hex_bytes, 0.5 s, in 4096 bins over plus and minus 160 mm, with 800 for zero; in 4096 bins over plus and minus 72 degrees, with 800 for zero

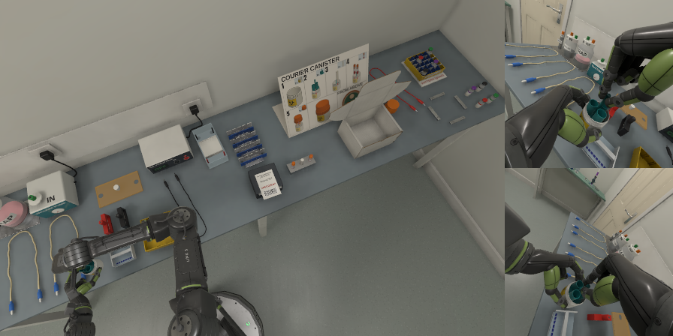R -640 992 46, -6 100 0, -99 -6 -10, 0, tips 15 36 124, 16 53 126, 7 44 67, -10 42 59, -21 40 54. L -638 1060 43, 19 50 84, 98 -3 -20, 48, tips 16 -15 125, 24 -79 126, 6 -78 125, -10 -43 56, -22 -42 51. Base. Camera 1183, -4 93 38, 100 4 0

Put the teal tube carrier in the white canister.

7FD7F6896800800800FFC800800800800800800800800800800800800800800800800800800800800800A7F800800800800800800800800800800800800800800800800800800
